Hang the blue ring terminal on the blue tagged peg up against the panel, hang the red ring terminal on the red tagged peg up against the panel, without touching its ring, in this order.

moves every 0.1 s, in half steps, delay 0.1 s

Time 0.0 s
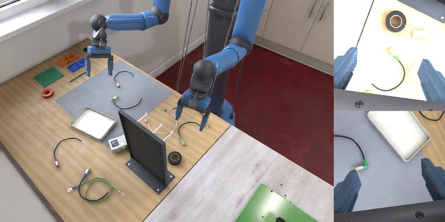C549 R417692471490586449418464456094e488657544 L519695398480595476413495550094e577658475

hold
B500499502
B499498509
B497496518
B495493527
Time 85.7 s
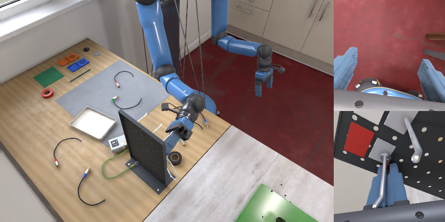C549 R494678356449508414451579537005e494696477 L629746491517595474426495433094e573709570

hold
hold
R501500502500500500534
R504500502
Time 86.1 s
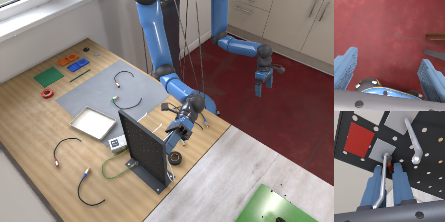C549 R494678356449508414451579537022e494696477 L628746491517595474426495433094e573709570

R504500502500498500527
hold
hold
hold
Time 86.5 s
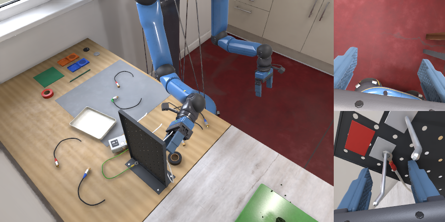C549 R495678356450508414450579536056e494697477 L629746491517595474426495433094e573709570

hold
hold
hold
hold
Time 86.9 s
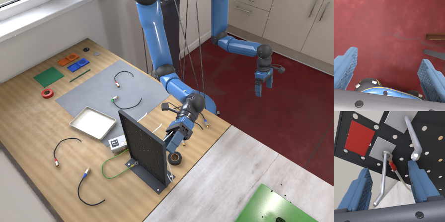C549 R495678356450508414450579536056e494697477 L629746491517595474426495433094e573709570

hold
R519498521
R541498543
R558500562
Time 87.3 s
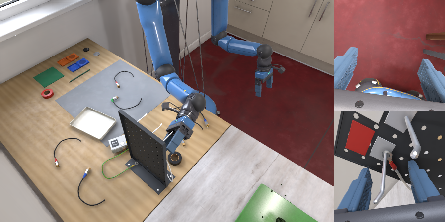C549 R497678359450508414450579536056e496698480 L628746491517595474426495433094e573709570

R566496574
R563492569
R551482555
R536458539
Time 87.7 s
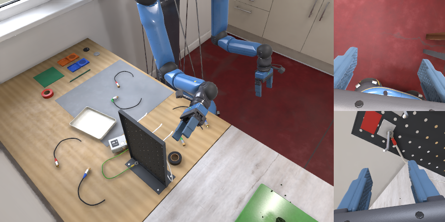C549 R511677374450508414450579536056e499700487 L629746491517595474426495433094e573709570

R522432526
R512430514
R504444507
R503468501
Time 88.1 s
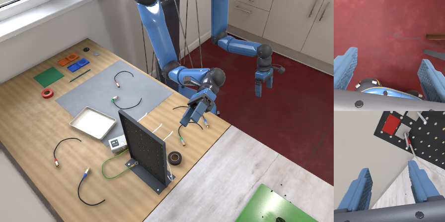C549 R515664379450508414450579536056e503698485 L629746491517595474426495433094e573709570

hold
hold
hold
hold
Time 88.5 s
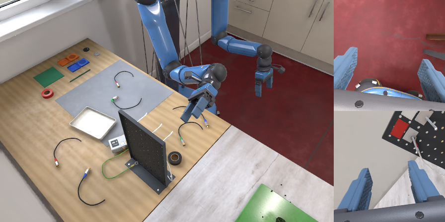C549 R515662379450508414450579536056e504697485 L628746491517595474426495433094e573709570

hold
hold
hold
hold
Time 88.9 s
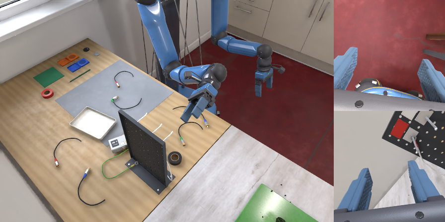C549 R515662379450508414450579536056e504697485 L629746491517595474426495433094e573709570

R498498501
